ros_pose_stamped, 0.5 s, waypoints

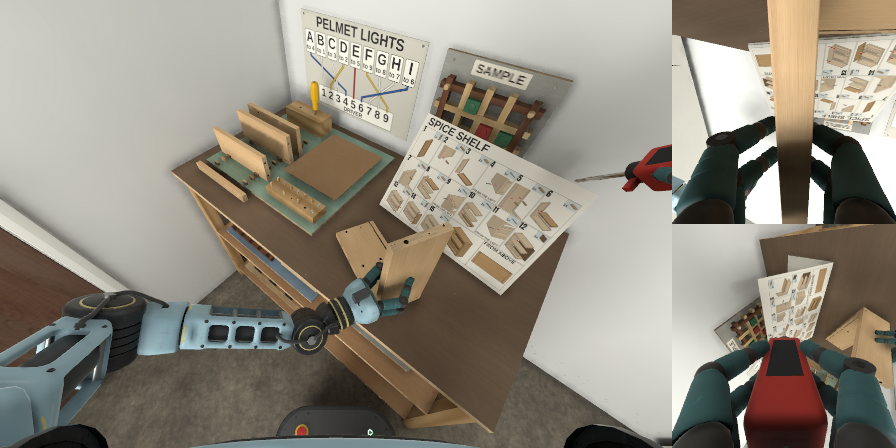R 364 -403 467, 64 0 -76, -59 64 -49, 29, tips 19 -22 129, 19 24 130, -19 26 130, -19 -24 130. L 385 -144 143, 45 -89 1, 89 45 2, 10, tips 20 14 130, 19 -12 130, -19 -11 128, -19 16 131. Base. Head 0 52. Camera 129 -3 665, 61 0 -79, 0 -100 0
right_pose: {position: {x: 0.3644, y: -0.4025, z: 0.4667}, orientation: {x: -0.397, y: 0.852, z: -0.144, w: 0.311}}
right_gripper: {position: 0.0292}
right_thumb: {thumb_x: 0.0189, thumb_y: -0.0218, thumb_z: 0.1294}
right_index: {index_x: 0.0186, index_y: 0.0236, index_z: 0.1299}
right_middle: {middle_x: -0.0186, middle_y: 0.0259, middle_z: 0.1302}
right_ring: {ring_x: -0.0186, ring_y: -0.0245, ring_z: 0.1304}
left_pose: {position: {x: 0.3846, y: -0.1435, z: 0.1432}, orientation: {x: 0.374, y: 0.598, z: -0.367, w: 0.607}}
left_gripper: {position: 0.0103}
left_thumb: {thumb_x: 0.0198, thumb_y: 0.0144, thumb_z: 0.1304}
left_index: {index_x: 0.0186, index_y: -0.0121, index_z: 0.1296}
left_middle: {middle_x: -0.0186, middle_y: -0.0105, middle_z: 0.1285}
left_ring: {ring_x: -0.0186, ring_y: 0.0159, ring_z: 0.1308}
base: {forward: 0.0000, left: 0.0000, turn_left: 0.000}
head: {pan: 0.000, tilt: 0.906}

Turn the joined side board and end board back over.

right_pose: {position: {x: 0.3638, y: -0.4023, z: 0.4676}, orientation: {x: -0.396, y: 0.851, z: -0.144, w: 0.311}}
right_gripper: {position: 0.0145}
right_thumb: {thumb_x: 0.0181, thumb_y: 0.0155, thumb_z: 0.1068}
right_index: {index_x: 0.0186, index_y: -0.0285, index_z: 0.0879}
right_middle: {middle_x: -0.0186, middle_y: -0.0284, middle_z: 0.0880}
right_ring: {ring_x: -0.0186, ring_y: 0.0293, ring_z: 0.0873}
left_pose: {position: {x: 0.3814, y: -0.1445, z: 0.1416}, orientation: {x: 0.365, y: 0.601, z: -0.384, w: 0.599}}
left_gripper: {position: 0.0000}
left_thumb: {thumb_x: 0.0196, thumb_y: -0.0190, thumb_z: 0.1092}
left_index: {index_x: 0.0176, index_y: 0.0354, index_z: 0.0786}
left_middle: {middle_x: -0.0196, middle_y: 0.0342, middle_z: 0.0796}
left_ring: {ring_x: -0.0196, ring_y: -0.0344, ring_z: 0.0797}
base: {forward: 0.0001, left: -0.0002, turn_left: 0.000}
head: {pan: -0.002, tilt: 0.907}
